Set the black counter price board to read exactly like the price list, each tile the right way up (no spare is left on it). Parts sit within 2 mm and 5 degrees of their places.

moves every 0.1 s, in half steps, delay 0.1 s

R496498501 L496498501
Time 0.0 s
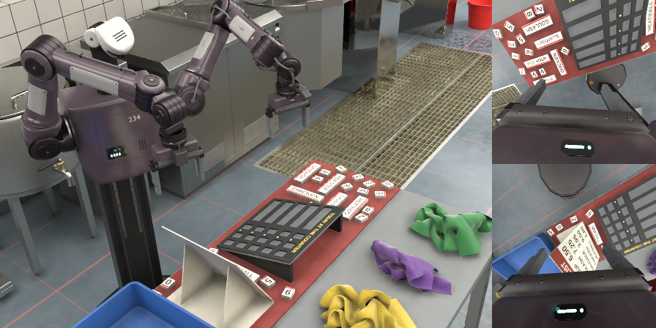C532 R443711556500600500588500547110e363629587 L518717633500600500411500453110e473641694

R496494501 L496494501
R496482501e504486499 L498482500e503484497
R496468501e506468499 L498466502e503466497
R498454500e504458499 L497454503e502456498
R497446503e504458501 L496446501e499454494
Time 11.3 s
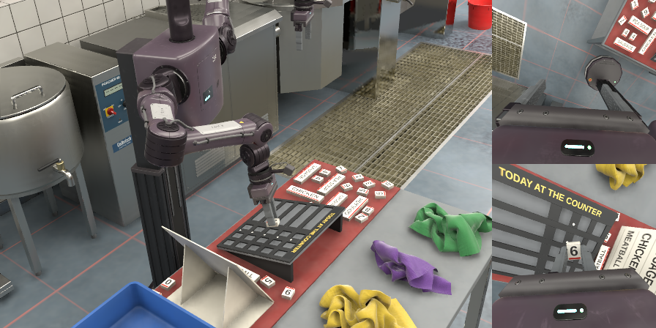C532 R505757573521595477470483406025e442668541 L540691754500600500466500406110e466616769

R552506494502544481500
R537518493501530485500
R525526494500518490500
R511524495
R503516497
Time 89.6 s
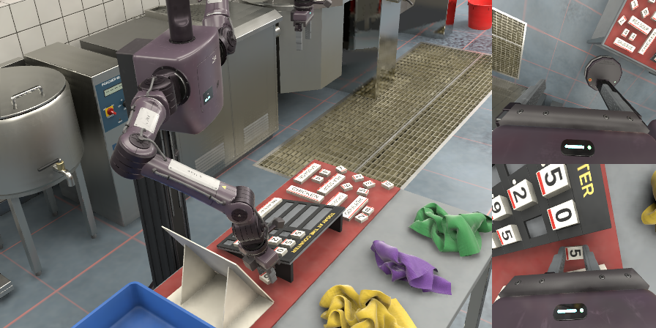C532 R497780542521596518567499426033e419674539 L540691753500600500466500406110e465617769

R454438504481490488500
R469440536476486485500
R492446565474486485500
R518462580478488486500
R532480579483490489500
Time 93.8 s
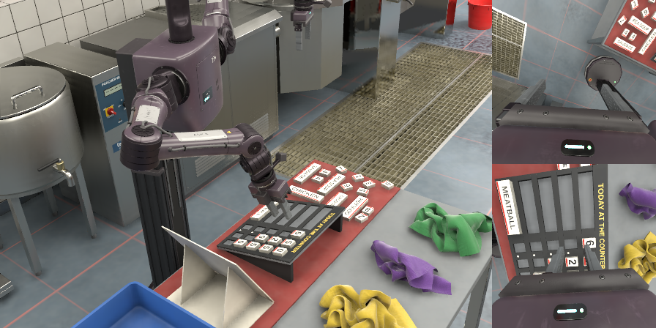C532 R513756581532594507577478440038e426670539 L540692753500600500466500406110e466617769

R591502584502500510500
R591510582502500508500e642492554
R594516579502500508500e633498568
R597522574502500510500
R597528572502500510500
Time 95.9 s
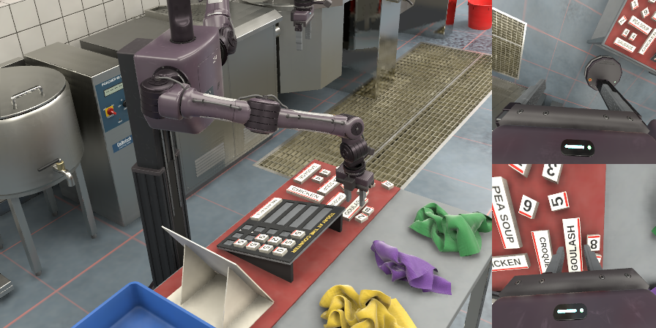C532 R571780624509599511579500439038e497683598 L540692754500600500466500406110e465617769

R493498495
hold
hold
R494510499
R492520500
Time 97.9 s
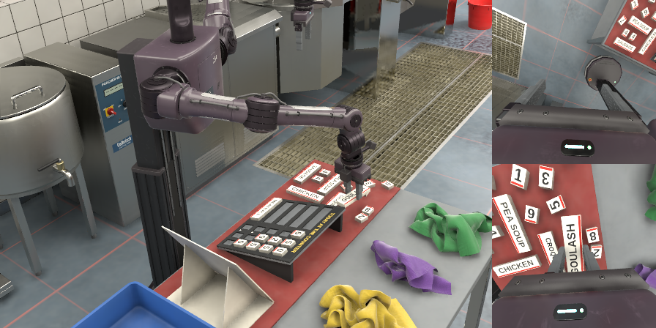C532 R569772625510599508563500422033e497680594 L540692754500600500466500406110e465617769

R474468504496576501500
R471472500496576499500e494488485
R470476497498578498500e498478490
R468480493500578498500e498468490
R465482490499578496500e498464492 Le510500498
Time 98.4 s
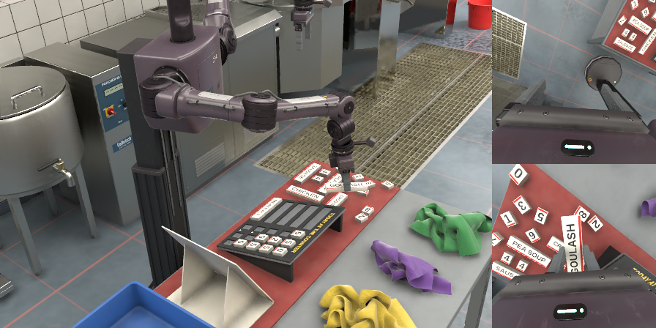C532 R563765625511599497495498400033e495676589 L540691754500600500466500406110e465617769

R464484488497576495500e496462493
R462486486498576492500e497462497
R461488482498576490500e493474489
R458488479498576490500e493480489
R456490477499574488500e490484482
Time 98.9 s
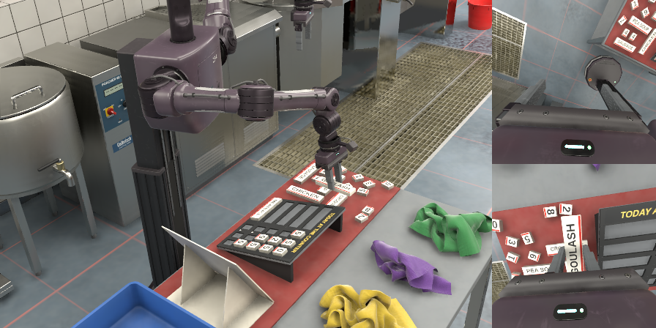C532 R553761621513598487429500429033e494666585 L540692754500600500466500406110e465617769

R455490475499572486500e490484484
R453492472499572486500e488482482
R452492470500572484500e489476486
R452496468500570482500e488482484
R449498466500570482500e486480483
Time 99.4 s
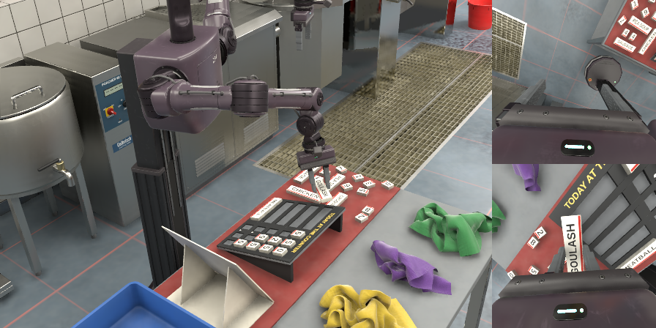C532 R541759614515596477401513490033e490660579 L540691754500600500466500406110e465617769

R448500463500568482500e485488481
R448502461500564482500e486488483
R452504462502558481500e486488485
R459508464500550484500e488496484
R471518472499534488500
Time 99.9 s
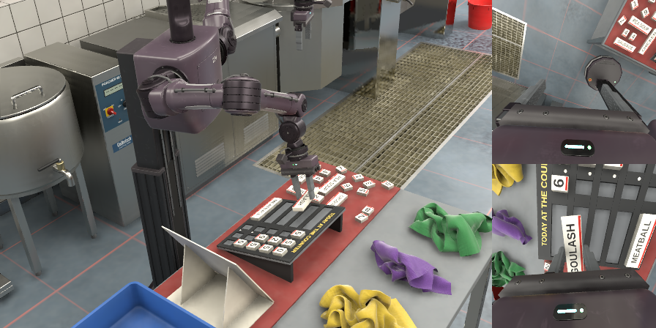C532 R527761602515593468419531551033e485656572 L540691754500600500466500406110e465617769

R483526479500520492500
R493526487501510496500
R499518494
R500508498
R498502498500500500500
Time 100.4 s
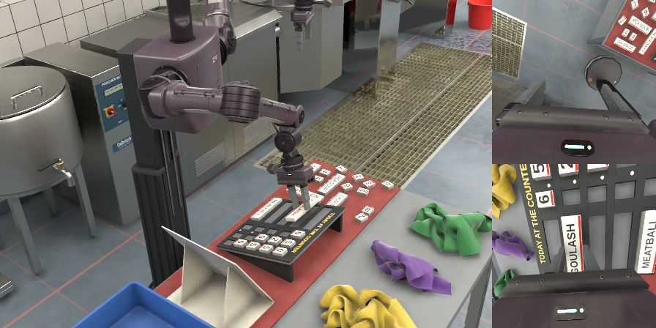C532 R526766599516593467426533558033e485659570 L540692754500600500466500406110e465617769

R498500498
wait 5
R498498500
hold
hold
hold
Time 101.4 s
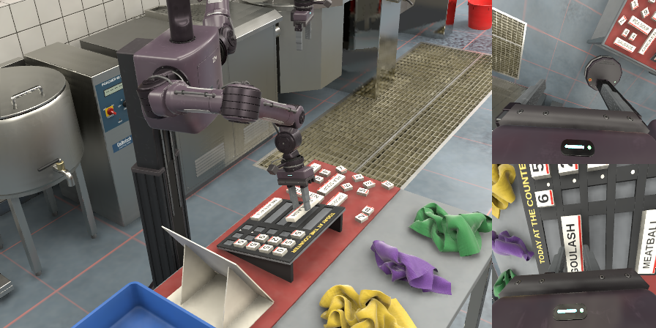C532 R526766599516593467426533558033e485660571 L540692754500600500466500406110e465617769

R500508500
R502516498
R503516495
R502512498
R498508502
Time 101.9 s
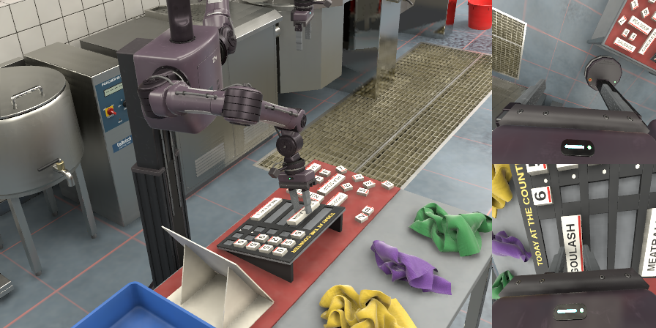C532 R527770599516593467426533558033e486662571 L540692754500600500466500406110e465617769

R497504505502500502500
R498504500510498506500
R500506498514498507500
R500506498509500504500
hold
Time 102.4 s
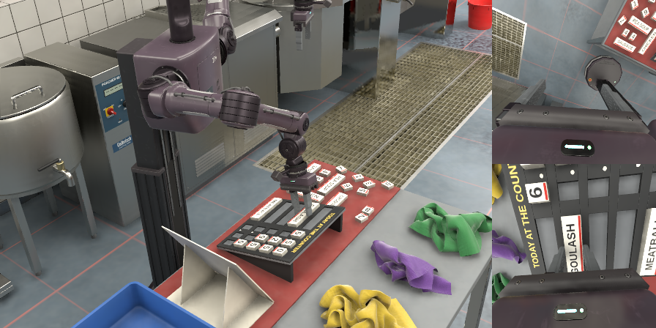C532 R527771599512596473424526559033e484663569 L540691754500600500466500406110e465617769

hold
hold
R498498498
hold
hold
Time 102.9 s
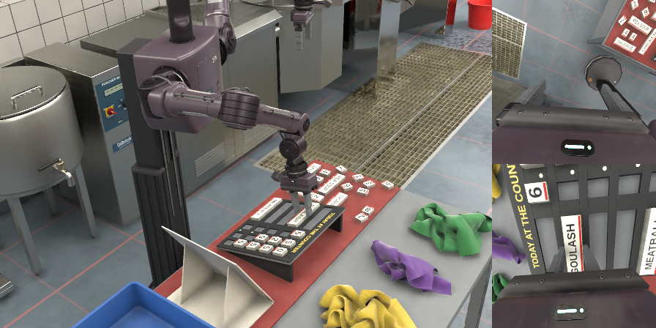C532 R527771599512596473424526560033e484663568 L540692754500600500466500406110e466617769

hold
R498500498500500500510
R498500498500500500505
hold
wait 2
R496492501
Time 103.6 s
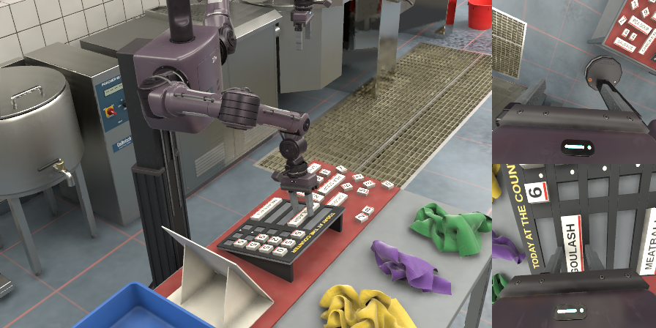C532 R527771599512596473424526560043e484663568 L540692754500600500466500406110e465617769

R495482503
R500466508502500500500
R507452515506500499500
R534458521512498499500
R566472528518498498500
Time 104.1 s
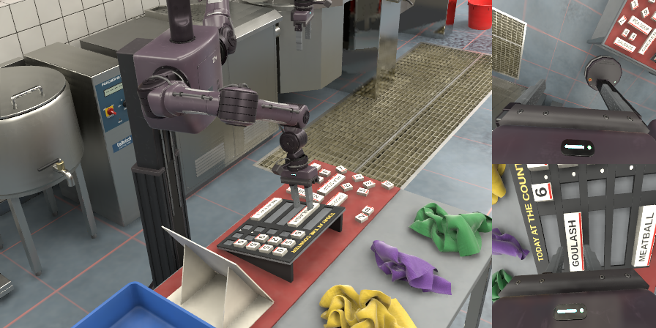C532 R529763602512596476424524560038e482659568 L540692754500600500466500406110e465617769

R585492532522498497500
R593506532524498497500e525520527
R599516531526498496500e528526533
R599522529526498496500e532536540
R595528528525498494500
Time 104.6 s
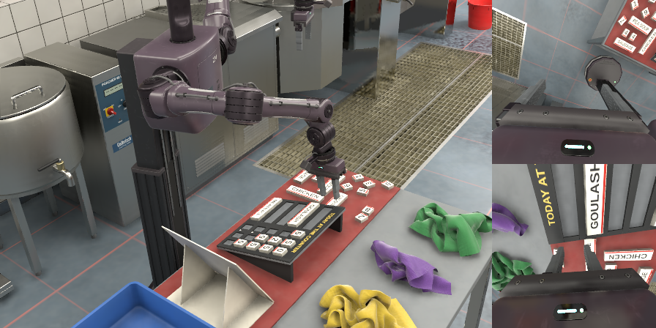C532 R551763610514599496423513563038e487663573 L540692754500600500466500406110e465617769

R593532528523498495500
R583536524521498495500
R572538520519498496500
R555538514514498497500
R537536510509498496500
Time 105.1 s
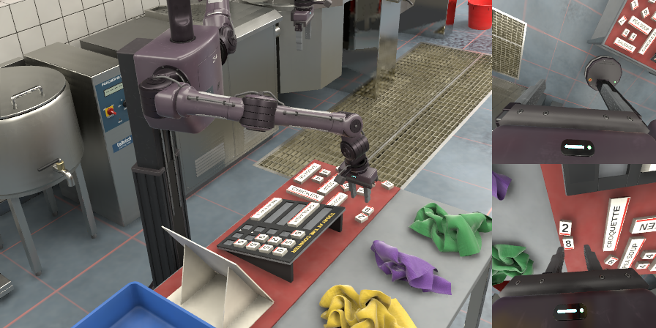C532 R576773618516597517422501563038e496677590 L540692754500600500466500406110e465617770

R517530504
R502520500
R496510499
hold
hold
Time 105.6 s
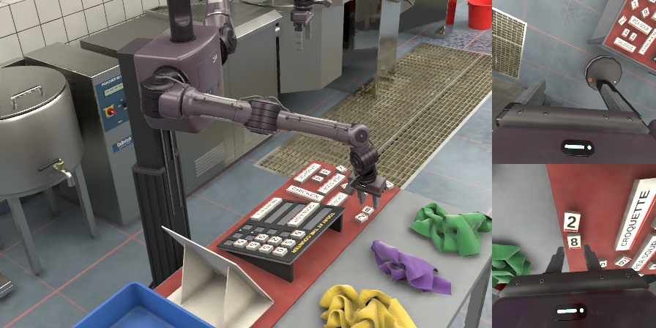C532 R582780620517596522422500562038e498685600 L540692754500600500466500406110e465617770

hold
hold
hold
R493496497
hold
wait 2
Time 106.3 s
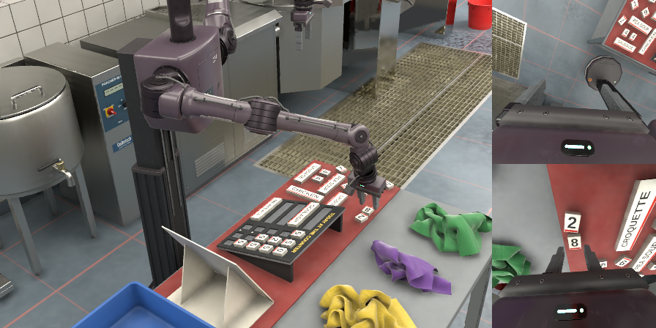C532 R582780619517596521422500562038e497685600 L540692754500600500466500406110e465617770

R492508500
R490518500
R492522500
R493518497500500500478
R494508499
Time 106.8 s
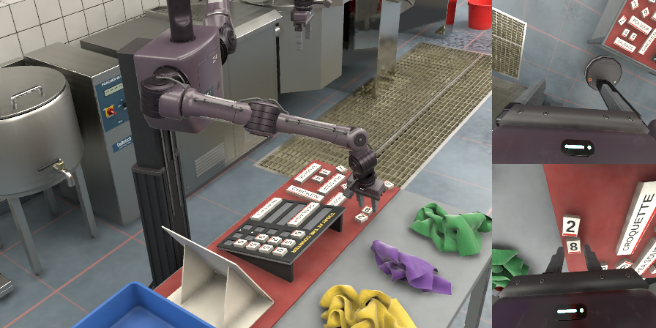C532 R581783619517596521422500562038e497687601 L540692754500600500466500406110e465617770

R496500501
hold
hold
hold
R493496497
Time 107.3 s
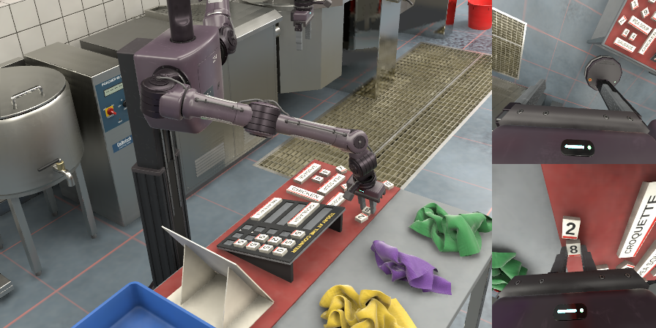C532 R581785620517596521422500562025e497689603 L540692754500600500466500406110e465617770

R493488497
R493474497
R487454499500498500500
R475438500500494500500
R449434499496486499500
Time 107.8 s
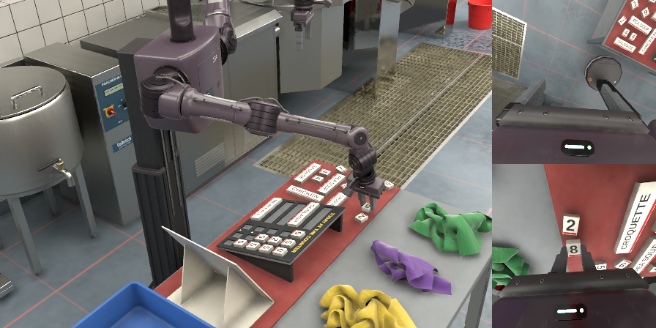C532 R580780619517596521421500562025e497684597 L540692754500600500466500406110e465617770

R422438499491478498500
R403450500489470498500
R395462497490466500500
R390474496490466500500
R390482494488464501500
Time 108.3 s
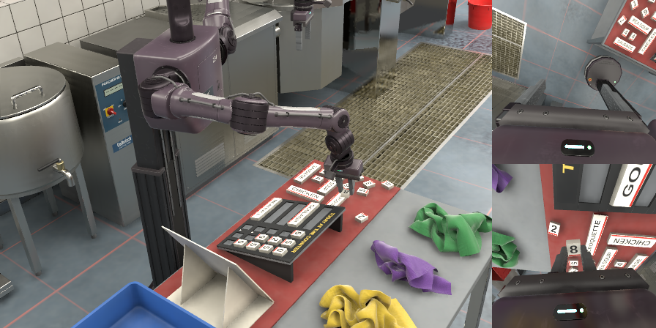C532 R560765619515597517410506543025e488669573 L540691754500600500466500406110e465617770

R391488490488462501500
R392492486488462503500e463470465
R392496484486460503500
R392498484488460503500
R393502481488460503500
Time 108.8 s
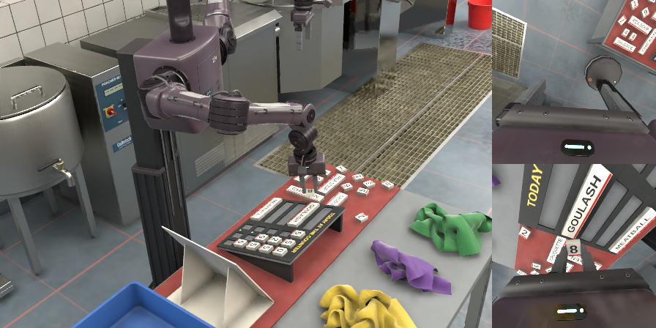C532 R531761615510599510401510507025e476661560 L540692754500600500466500406110e465617769

R396504477488460503500
R398506474489458505500e464486477
R399508472489458505500e465486479
R401510469489458507500e462496476
R402514467489458507500e456518471
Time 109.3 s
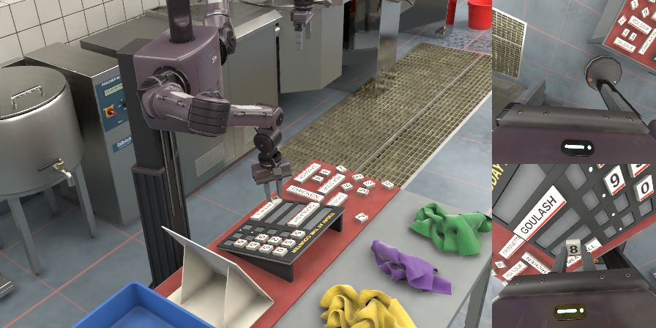C532 R503763609506600502406506467025e465657552 L540691754500600500466500406110e466617769

R407516462489456507500e450524468
R413520458492456508500e446526471
R423522460492462508500e447534473
R436526463493466506500
R456532469495474505500e466528487
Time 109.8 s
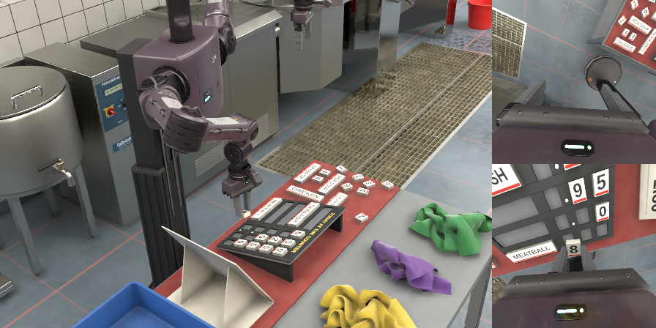C532 R479767598500600494426496432025e450664544 L540691754500600500466500406110e466617769

R477536479497486503500e482532492
R493528487498494500500e495526495
R501518494e500514498
R502510498500500500500e504508499
hold
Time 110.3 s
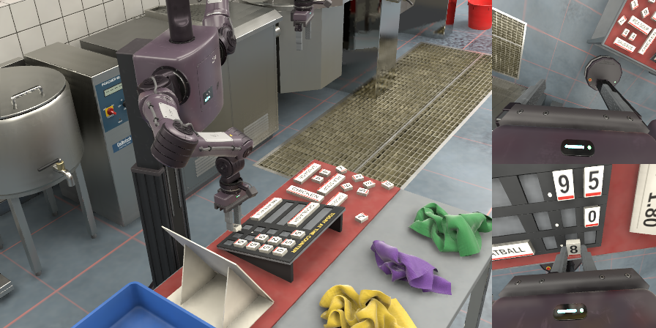C532 R473776593499600491436492423025e445671541 L540692753500600500466500406110e466617769

R498500500
hold
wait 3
R500500500
R502500500
hold
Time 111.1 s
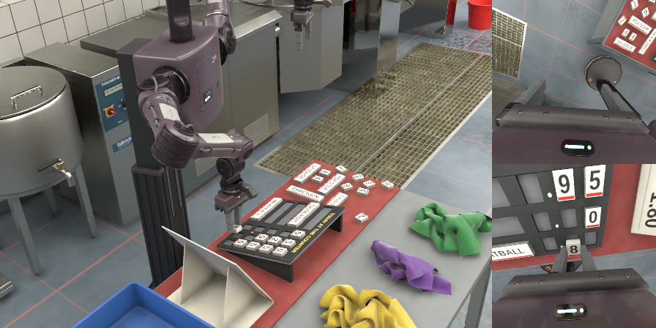C532 R473776593499600491436492423025e445671541 L540691754500600500466500406110e466617769

R498500500
hold
hold
R498508498
R499516496500498500500e498514500
R499516496e494520499
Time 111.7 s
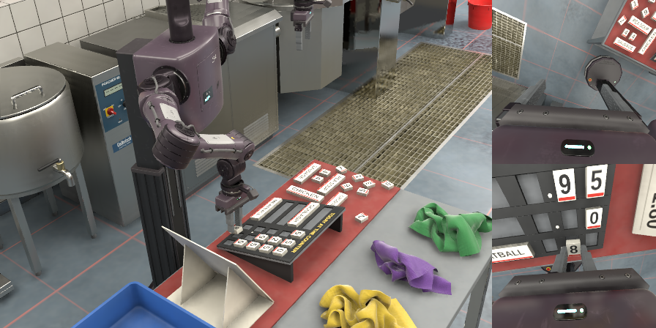C532 R474778592498600491436492423025e446672541 L540691754500600500466500406110e466617769

R500512498e496516499
R500506502502500498500e493510497
R499504506506500499500e489504498
R498506502512498499500e463508492
R498506498518496500500e441514491
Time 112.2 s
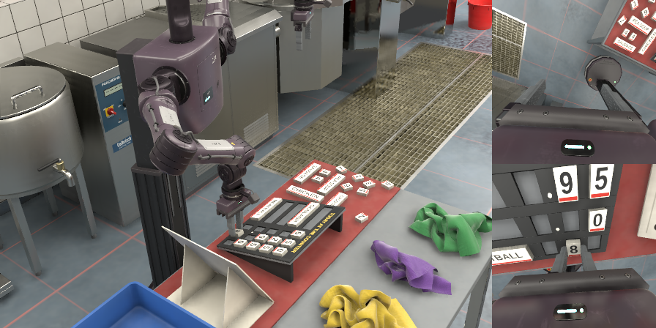C532 R474780592499600494437494422025e444675541 L540691754500600500466500406110e466617769

R498504498
R498502498504498499500
hold
hold
R498502498500500500510
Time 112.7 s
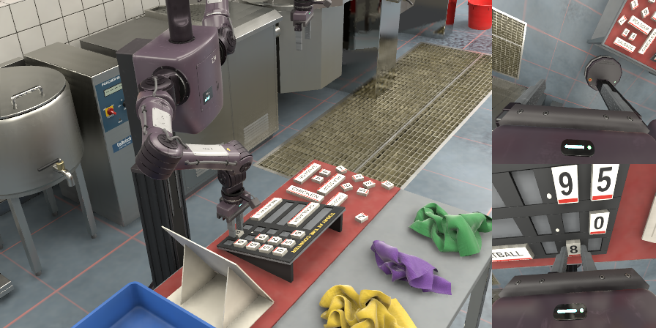C532 R474781592499600501439500421025e435677539 L540691754500600500466500406110e466617769

R498502498500500500505
hold
hold
hold
hold
R498496500
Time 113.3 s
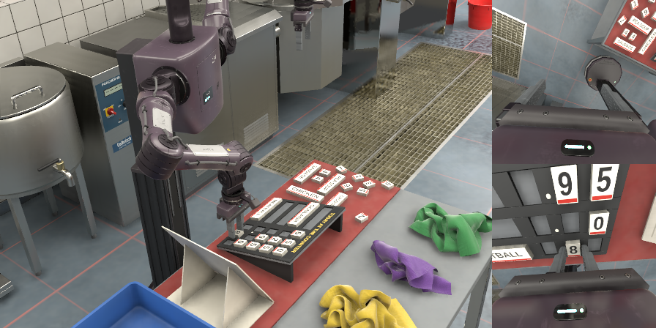C532 R474781592499600501439500421030e435677539 L540692754500600500466500406110e466617769

R495488503
R490476502
R484458493500502500500
R475442479500504500500
R463432453500508500500
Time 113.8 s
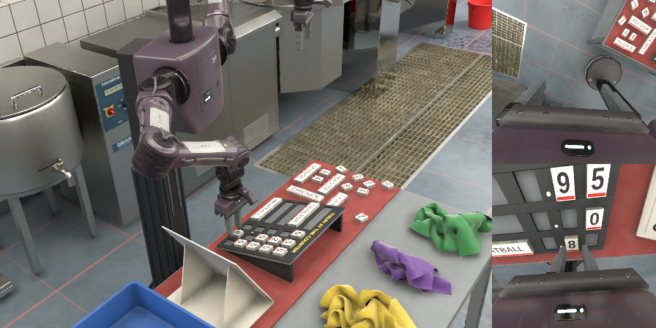C532 R473776592499600501438500421030e431675539 L540692754500600500466500406110e466617769

R456432434500510500500
R462450443500508500500
R475470461500506502500
R485478471
R487480472498504500500
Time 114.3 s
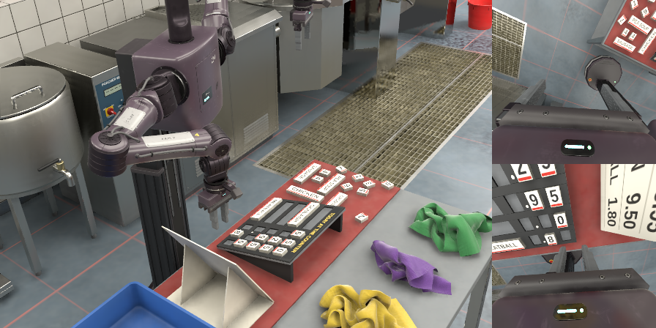C532 R464761578499600501433501426030e404674541 L539691753500600500466500406110e466617769

R486478473
R484478473500504500500e468490513 Le500500502
R479472464500506500500e466472514 Le500500502
R471460445500510500500e454460523 Le504500499
R470450433500512500500e449454530
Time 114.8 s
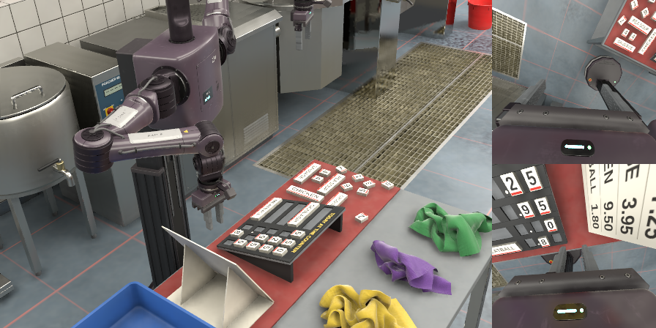C532 R459754568499600501429500429030e390670547 L540691753500600500466500406110e466617770

R470440423498514500500e454448531
R470432413498516500500e464438533
R473422408500518500500e472436531
R478416411500520498500e488432529
R486416421498520498500e503432522
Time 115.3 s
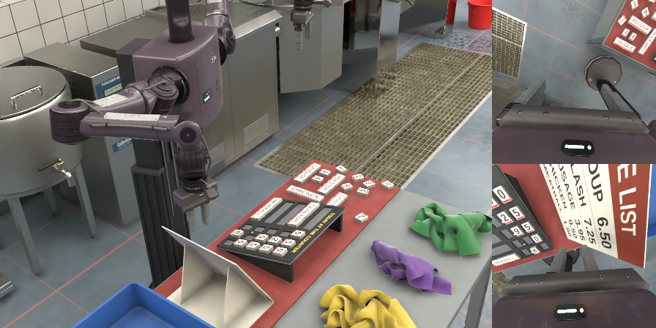C532 R452735545500600501419500441030e381653556 L540691753500600500466500406110e466617770

R493420434498518500500e516436515
R501428451500516500500e520436516
R505438470500514500540e522440517
R507454484498508500540e516452517
R503470493498504498540e511468514
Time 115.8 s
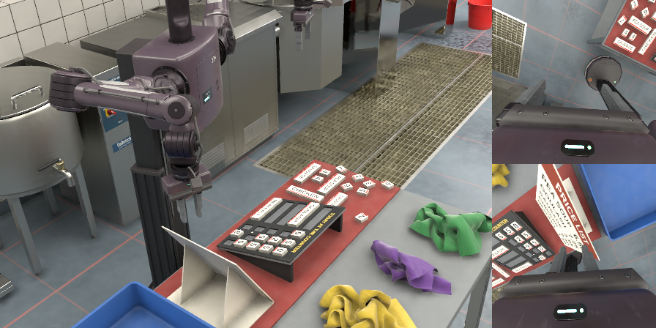C532 R452717531500600501411500454030e385638560 L540691753500600500466500406110e466617770

R500482498500502500540e506484507
R498492500500500500540e504494501
R498500500500500500540
R498500500500500500535
hold
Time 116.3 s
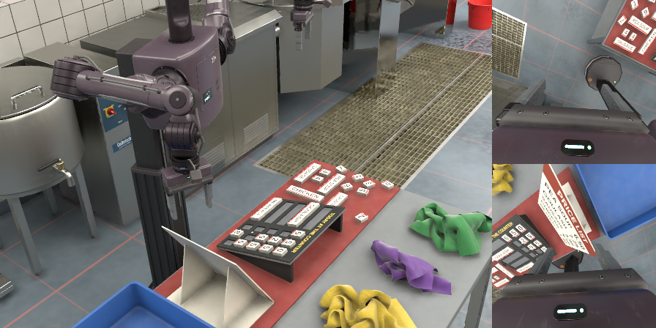C532 R453712530500600500411500455089e387634562 L540691753500600500466500406110e466617770

hold
hold
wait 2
R497500503
hold
hold
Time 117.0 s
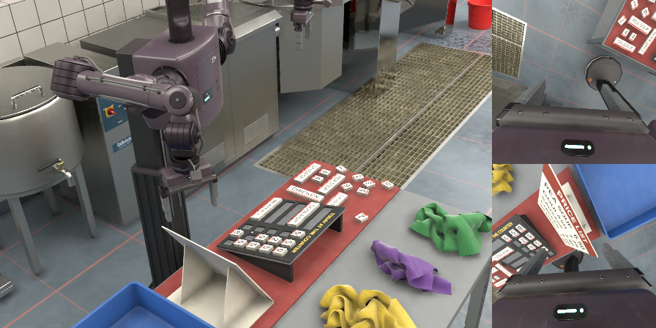C532 R452713530500600500411500455110e386634562 L540691753500600500466500406110e466617770

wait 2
L498502502498500500500
L499508504496500499500
L499514506491500498500
L500520508489500498500
L500526508485500499500e503534532
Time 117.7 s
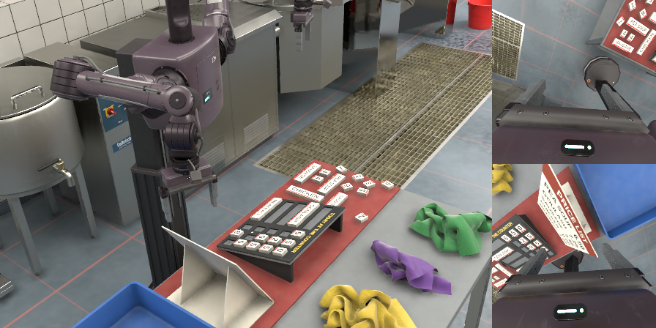C532 R452713530500600500411500455110e386634562 L540693754500600496465497406110e465619772

L501534504484500500500e505544540
L502540502482502500500e507548539
L505546495479504499500e509556539
L505554485477504499500e513564540
L507560476476506501500e519570539
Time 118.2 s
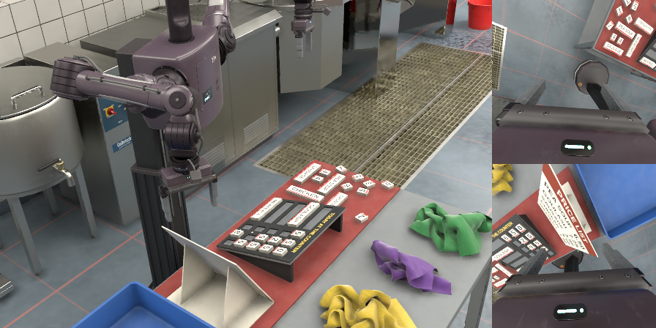C532 R452713530500600500411500455110e386634562 L541703754501598480464481409110e466631782

L508562465476510501500e526574535
L511564450475514500500e533580529
L512566436475518500500e542582523
L511566422477520499500e551586515
L508562408479524499500e560584503
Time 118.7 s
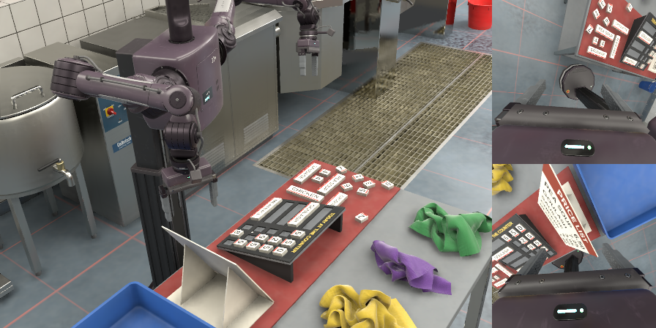C532 R452712530500600500411500455110e386634562 L545721742497590457455461420110e474652791

L505556396481528498500e567580495
L503548388483532498500e576570483
L500540383485534495500
L493538381490536494500e582548463
L489530379494540491500e587536451
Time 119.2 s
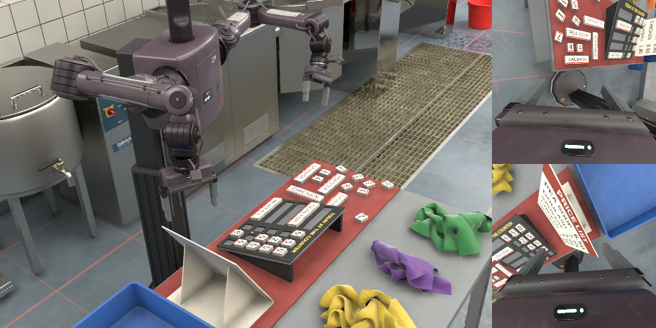C532 R452713530500600500411500455110e386634562 L547737713484582445434449444110e493672788

L486522384497542488500e587524441
L484518395501542487500e585510433
L481518406505542485500e578498429
L481514416508540482500e571484426
L482512428510540481500e564476422
